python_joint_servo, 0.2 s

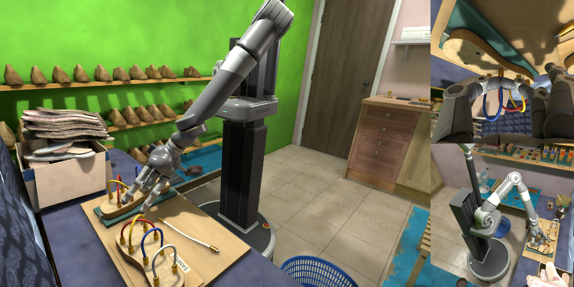R joints -68 59 -44 120 1 7 -8, 564 95 79, 43 -41 -80, 69 73 0, 0, tips 0 -14 159, 30 95 176, 0 7 161, -30 95 176. Torso joints 797. Base. Camera 861 732 498, -66 -66 -36, -71 70 3
arm.servo_j([-1.188, 1.032, -0.772, 2.103, 0.009, 0.128, -0.145])
arm.gripper.move(0.000)
arm.move_thumb(0.000, -0.014, 0.159)
arm.move_index(0.030, 0.095, 0.176)
arm.move_middle(0.000, 0.007, 0.161)
arm.move_ring(-0.030, 0.095, 0.176)
torso.move(0.797)
base.move(0.000, 0.000, 0.000)

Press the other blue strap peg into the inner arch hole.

arm.servo_j([-1.192, 1.033, -0.773, 2.104, 0.011, 0.128, -0.144])
arm.move_thumb(0.000, -0.001, 0.150)
arm.move_index(0.030, 0.096, 0.175)
arm.move_middle(0.000, -0.014, 0.147)
arm.move_ring(-0.030, 0.096, 0.176)
